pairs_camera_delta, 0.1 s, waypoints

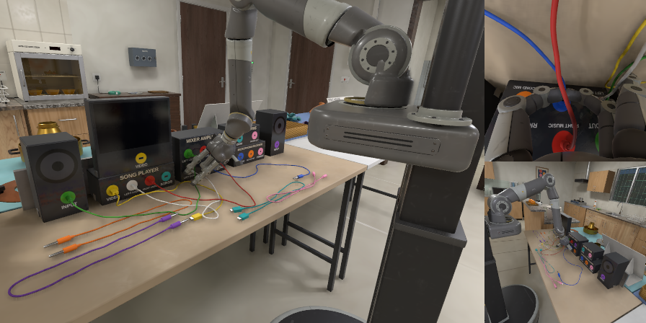R -135 36 1120, -47 68 56, -62 20 -76, 0, tips 0 -14 157, 30 108 170, 0 8 160, -30 95 176. Base. Camera 437, 4 -95 -32

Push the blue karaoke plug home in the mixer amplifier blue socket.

position x=+0 y=+0 z=+0 rotation rx=-0.1 ry=-0.7 rz=+0.1 grip=+14 thumb thumb_x=+0 thumb_y=-10 thumb_z=+1 index index_x=+0 index_y=+13 index_z=-10 middle middle_x=+0 middle_y=+12 middle_z=-1 ring ring_x=+0 ring_y=+25 ring_z=-15 | base forward=+0 left=+0 turn_left=+0.0
